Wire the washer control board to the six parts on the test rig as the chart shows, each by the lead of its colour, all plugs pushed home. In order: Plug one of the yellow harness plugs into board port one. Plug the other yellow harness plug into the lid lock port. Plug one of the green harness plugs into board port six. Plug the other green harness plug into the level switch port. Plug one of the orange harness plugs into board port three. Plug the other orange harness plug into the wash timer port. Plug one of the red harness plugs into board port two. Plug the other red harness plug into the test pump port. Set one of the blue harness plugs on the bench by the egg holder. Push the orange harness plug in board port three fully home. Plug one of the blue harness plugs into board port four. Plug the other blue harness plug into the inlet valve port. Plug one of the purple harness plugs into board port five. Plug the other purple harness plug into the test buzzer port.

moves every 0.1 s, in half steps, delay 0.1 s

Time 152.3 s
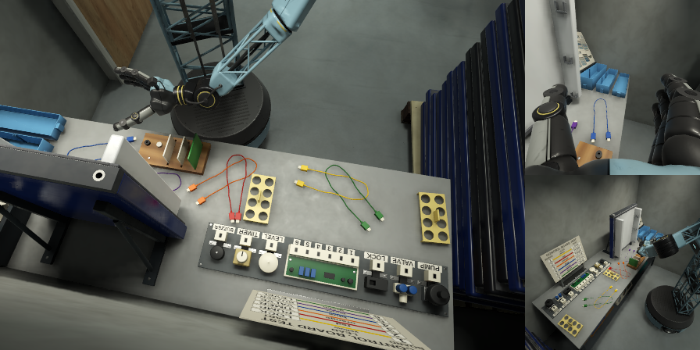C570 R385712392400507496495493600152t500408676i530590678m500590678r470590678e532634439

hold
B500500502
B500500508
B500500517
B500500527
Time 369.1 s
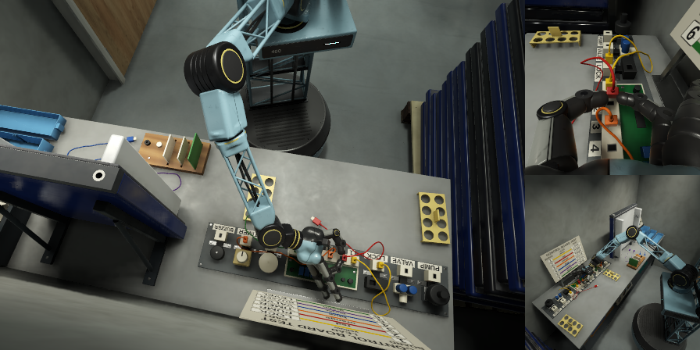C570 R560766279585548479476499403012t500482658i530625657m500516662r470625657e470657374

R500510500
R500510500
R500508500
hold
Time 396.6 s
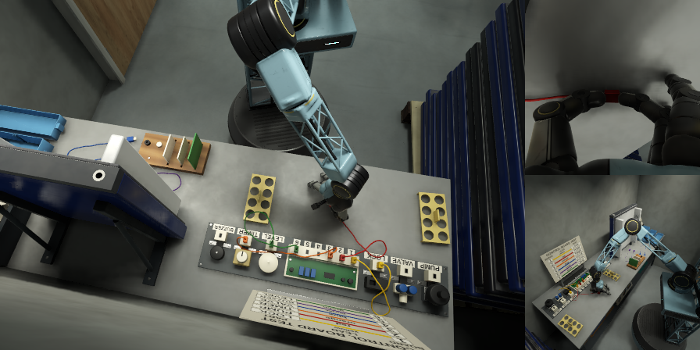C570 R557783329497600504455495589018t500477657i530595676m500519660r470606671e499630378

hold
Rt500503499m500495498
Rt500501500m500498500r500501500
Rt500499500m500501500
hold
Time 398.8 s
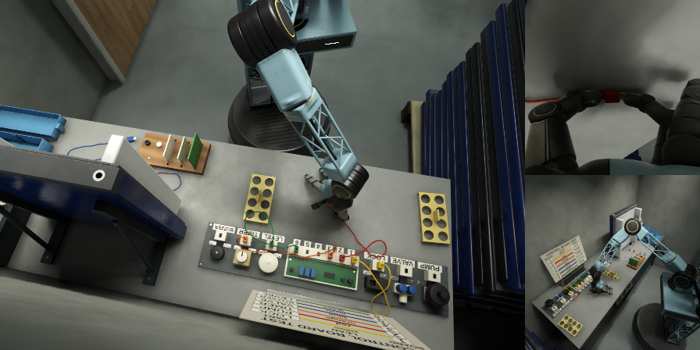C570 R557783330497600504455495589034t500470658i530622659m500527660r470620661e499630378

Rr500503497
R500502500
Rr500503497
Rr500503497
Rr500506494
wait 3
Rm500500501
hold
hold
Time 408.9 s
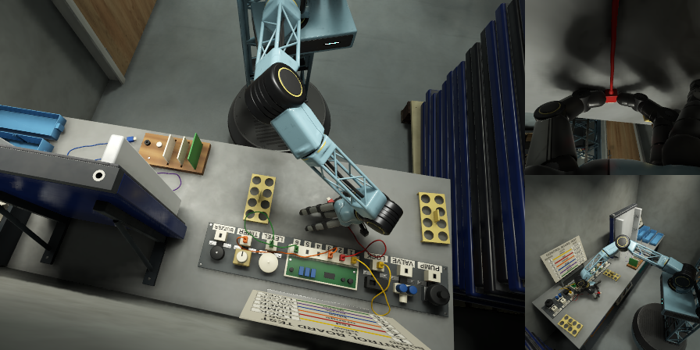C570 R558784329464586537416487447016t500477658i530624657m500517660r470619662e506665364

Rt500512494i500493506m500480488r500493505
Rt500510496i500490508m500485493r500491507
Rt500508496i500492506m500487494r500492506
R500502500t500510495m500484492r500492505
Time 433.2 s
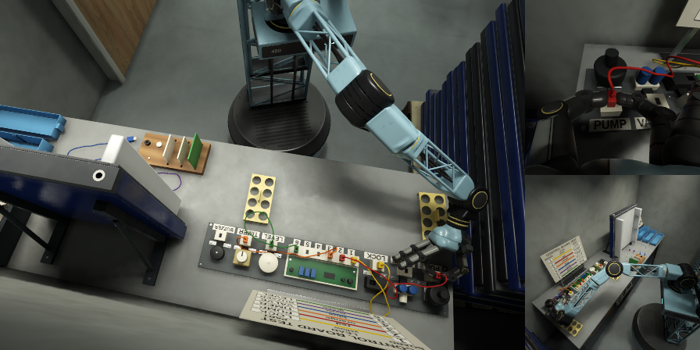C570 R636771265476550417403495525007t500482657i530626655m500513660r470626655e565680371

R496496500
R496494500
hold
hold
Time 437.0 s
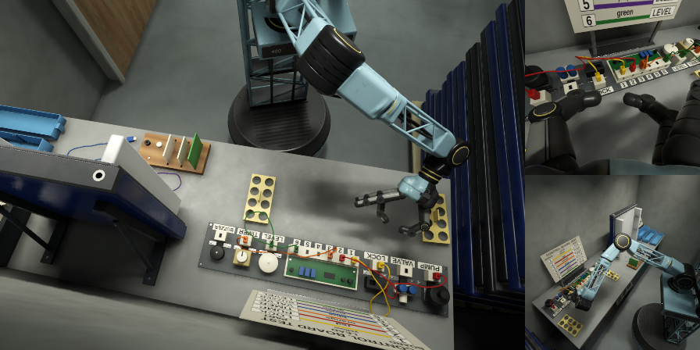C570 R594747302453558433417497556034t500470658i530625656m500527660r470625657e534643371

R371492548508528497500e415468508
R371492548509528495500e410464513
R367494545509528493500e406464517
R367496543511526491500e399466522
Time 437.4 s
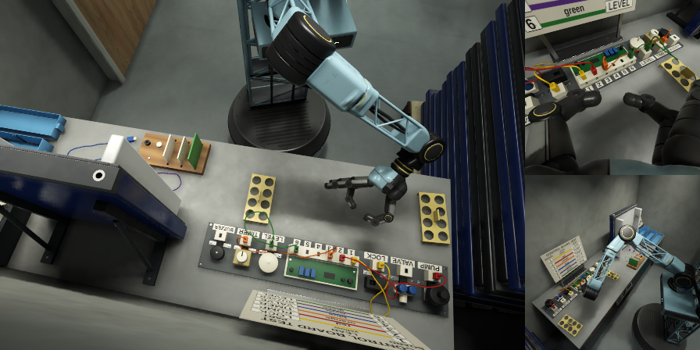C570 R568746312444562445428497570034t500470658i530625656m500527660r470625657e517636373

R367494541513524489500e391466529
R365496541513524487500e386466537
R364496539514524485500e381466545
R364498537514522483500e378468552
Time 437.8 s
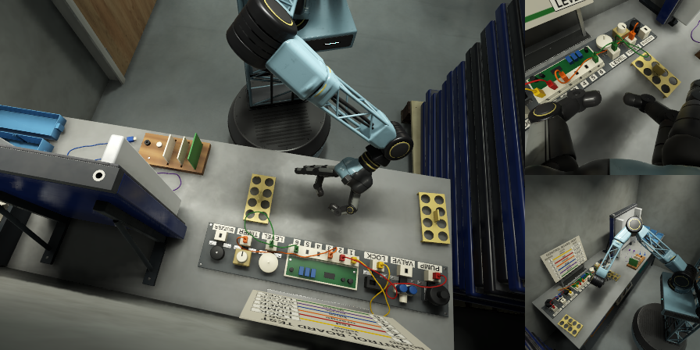C570 R542745321441570459440496580034t500470658i530625656m500527660r470625657e495629379

R368498537514522483500e380472558
R370498535514522483500e385474565
R372498536512520483500e391476570
R372498536512520483500e392478576
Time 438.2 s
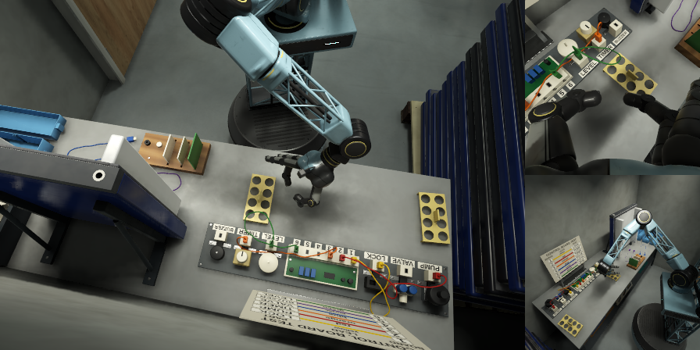C570 R516745329445579474452495588034t500470658i530625656m500527660r470625657e472623390

R372498538512520481500e396482580
R372498536510520481500e401486587
R372498538510520481500e407490589
R372498538508520483500e411496592
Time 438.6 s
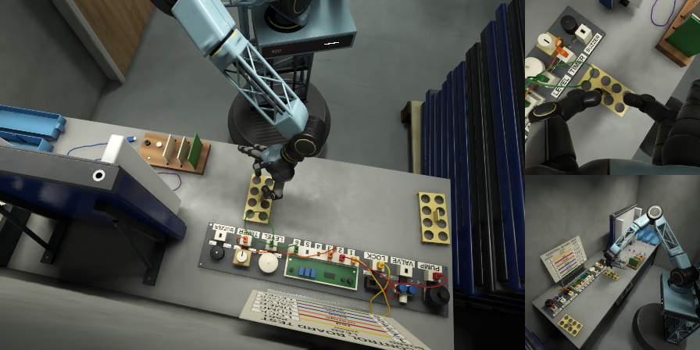C570 R491745337453587487464494593034t500470658i530625656m500527660r470625657e451619406

R370498535508520481500
R368500537508520481500
R366502539508518479500e420510597
R368506539506516478500e420522599
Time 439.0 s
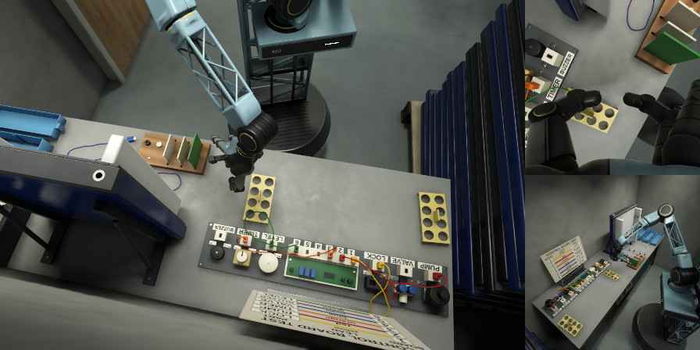C570 R465745345464593498476493597034t500470658i530625656m500527660r470625657e434618425

R365512541507514475500e420534599
R367520541507510473500e422546595
R367524541507506471500e425558591
R369530543507504471500e427572585
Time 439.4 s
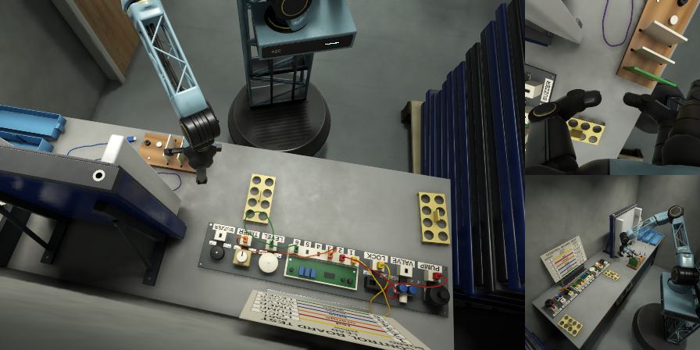C570 R442747353478597504484492598034t500470658i530625656m500527660r470625657e418624445

R369534543507502469500
R371536544507502469500
R369538543509502467500
R369536541509502467500
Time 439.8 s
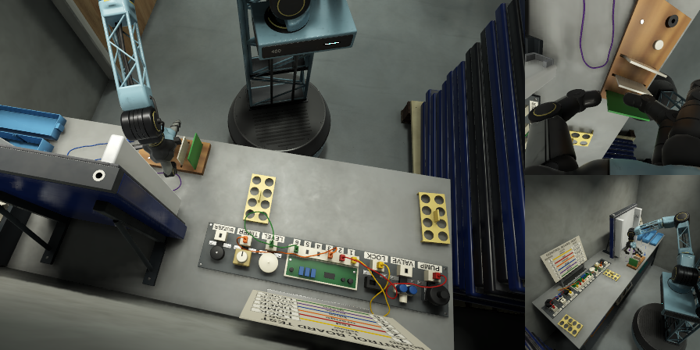C570 R413754363502599510484490598034t500470658i530625656m500527660r470625657e404640461

R369538543507500469500
R371538544507500469500e468598515
R377538542509502471500e474602495
R386540537509502473500e484594478
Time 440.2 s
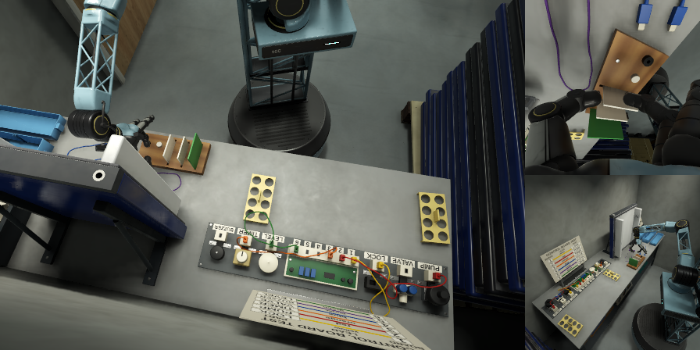C570 R387761372525596515482489598034t500470658i530625656m500527660r470625657e396658467

R400542534508500477500
R415546530506500478500
R434548522506500484500
R457546512505500490500
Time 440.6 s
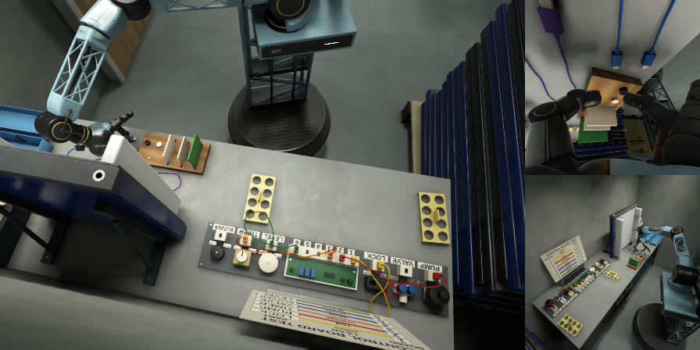C570 R368768378541589519481488597034t500470658i530625656m500527660r470625657e394677461

R477536506
R492526501504500502500
R498516500
hold
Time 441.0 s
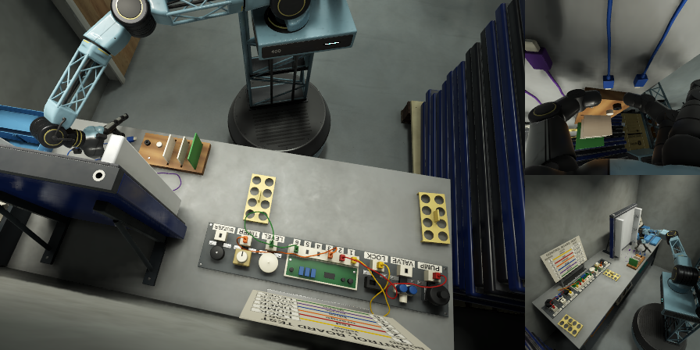C570 R360777381547586521480487597034t500470658i530625656m500527660r470625657e395686455

hold
hold
hold
hold
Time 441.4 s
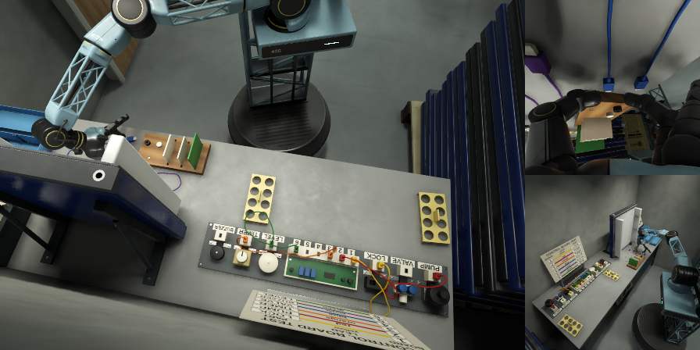C570 R360778381547586522480486597034t500470658i530625656m500527660r470625657e395687454

hold
R500502498
R500506496500502500500
R500510496
R500512496500502500500
R500512498500502500500
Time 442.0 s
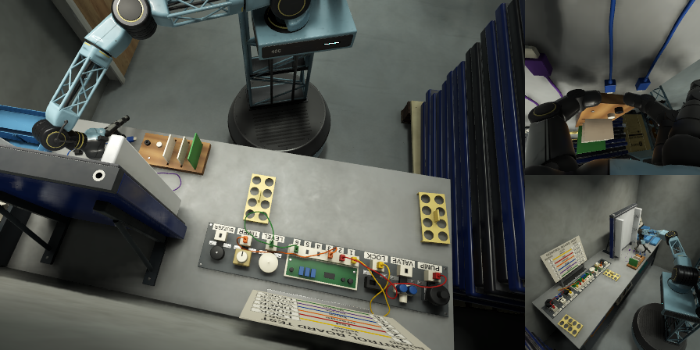C570 R360779380547586521481486597034t500470658i530625656m500527660r470625657e395687454

R500512498
R500510500
R500512500
R500512500
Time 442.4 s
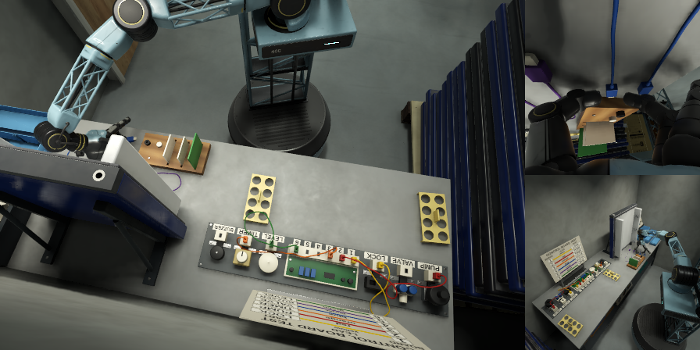C570 R360781380547586521482486597034t500470658i530625656m500527660r470625657e395689453

R500512500
R502512500
R502512500
R500512500
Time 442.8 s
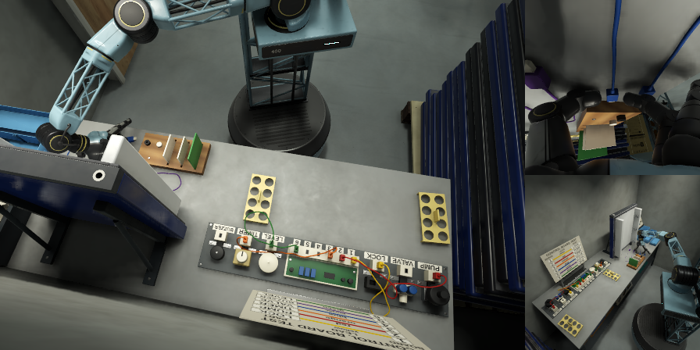C570 R360783380547586521482486597034t500470658i530625656m500527660r470625657e395691453

R500498500
R500498502
hold
hold
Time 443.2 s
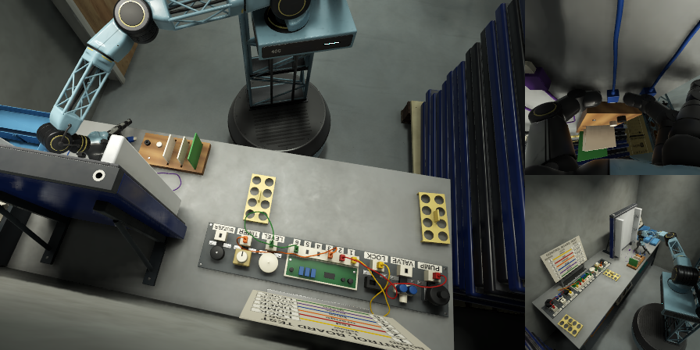C570 R360784380547586521482487597033t500471658i530625656m500527660r470625657e395691453

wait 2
Rt500502501m500497500
Rt500505500m500495500
Rm500495500
Rt500504500m500495500
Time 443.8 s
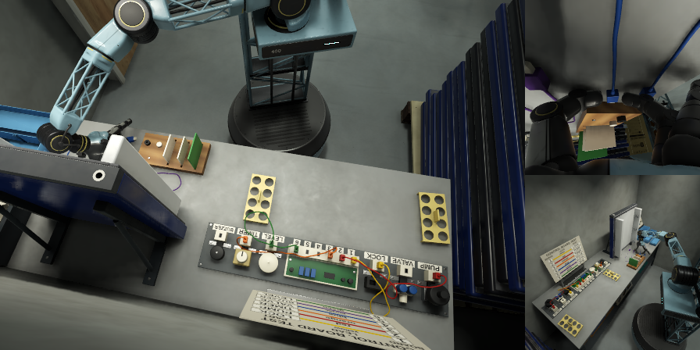C570 R360784380547586521482486597028t500473658i530625656m500524660r470625657e395691453

R500500500t500503500m500495500
Rm500495500
Rt500503500m500495500
Rt500504500m500495500
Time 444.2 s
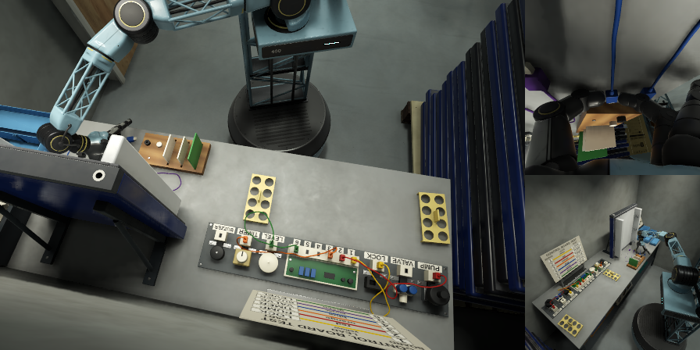C570 R360784380547586521482486597019t500476658i530625656m500518660r470625657e395691453

Rt500501500m500499500
Rt500504497i500497502m500492495r500498502
Rt500511493i500494505m500481488r500494505
Rt500517490i500493506m500472481r500493506
Rt500517490i500492506r500493506
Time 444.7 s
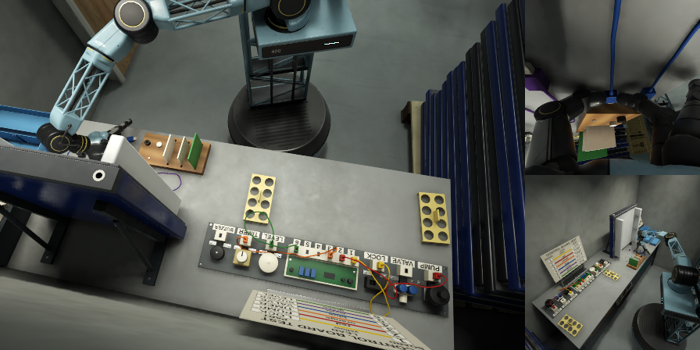C570 R360784380547586521482486597014t500478657i530622659m500516659r470623659e395691453

R500500500t500519489i500492506m500472482r500492506
R500502500t500517491i500492506m500475485r500492506
Rt500513493i500492505m500479489r500492506
Rt500510495i500492505m500483492r500492505
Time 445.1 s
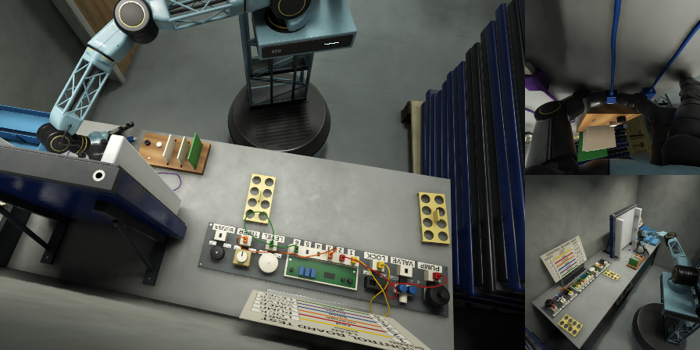C570 R360784380547586521482486597013t500479657i530614665m500515659r470614666e395691453

R502504500t500512494i500492505m500481490r500492505
Rt500514492i500492505m500478487r500496502
Rt500515491i500492505m500475485r500496502
Rt500517490i500492505m500473483r500496502
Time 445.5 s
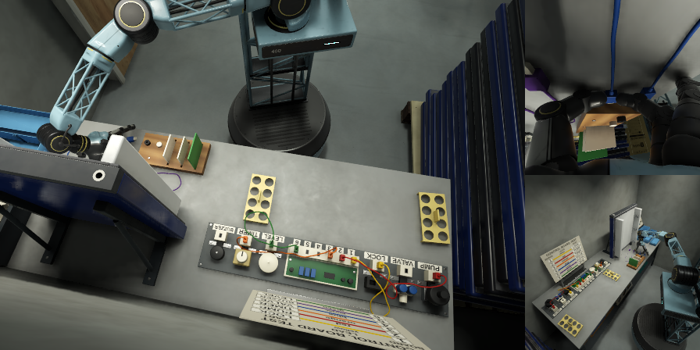C570 R360784380547586521482486597013t500479658i530609669m500515660r470605672e395691452

Rt500518489i500492505m500472481r500496502
Ri500492505r500496502
hold
Ri500492505r500497501
Ri500502498r500504497
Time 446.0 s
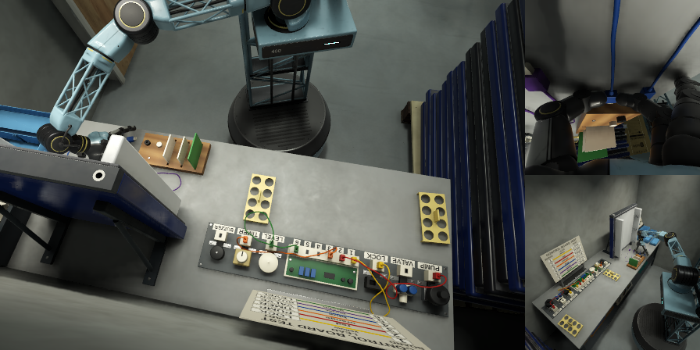C570 R360784380546586522482485597013t500479658i530608670m500515659r470599675e395691452

R502506500i500516488r500517489
Ri500516488
Ri500516487r500517489
Rr500512491
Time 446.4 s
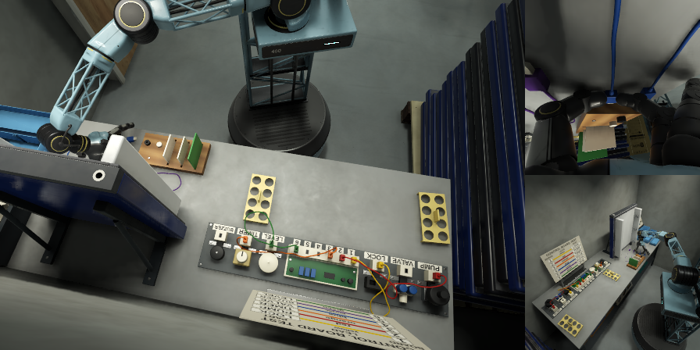C570 R360784380547586521482486597013t500479658i530623659m500515659r470613666e395691452

Ri500502498r500511491
hold
Ri500499501
hold
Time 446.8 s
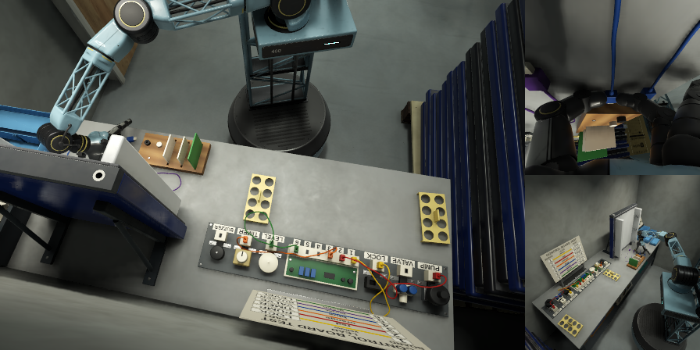C570 R360784380547586521482486597013t500479658i530625657m500515659r470625656e395691453

hold
R502500500
R500494500
R500484500
R500472502
R500458502498496500500
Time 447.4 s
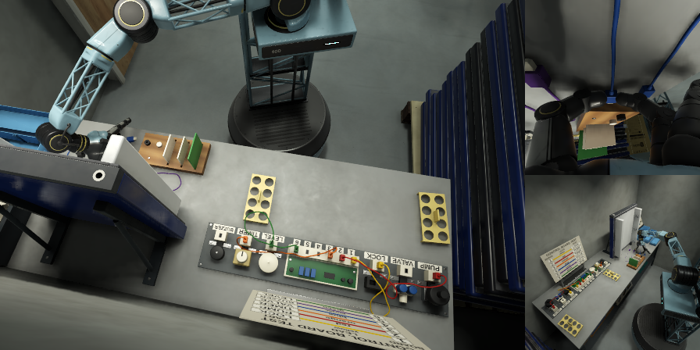C570 R360782380547586521482486597013t500479658i530625657m500515659r470626655e395690453

R500444502498494500500
R500424500498490500500
R500410502498486500500
R498396502498482502500
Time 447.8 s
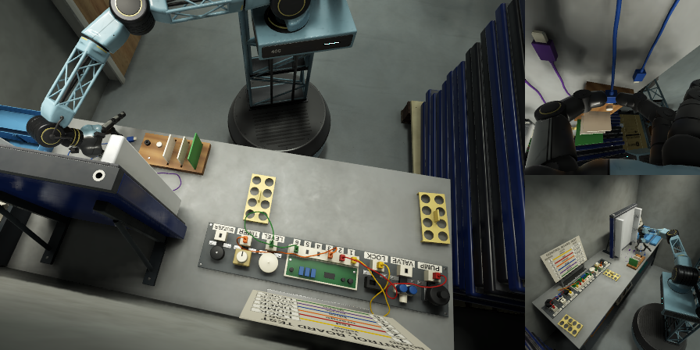C570 R360770380546586522477487596013t500479658i530625657m500515659r470626655e395683455

R498390504500478502500
R500400502500480500500
R500418502500482500500
R500432504500484500500
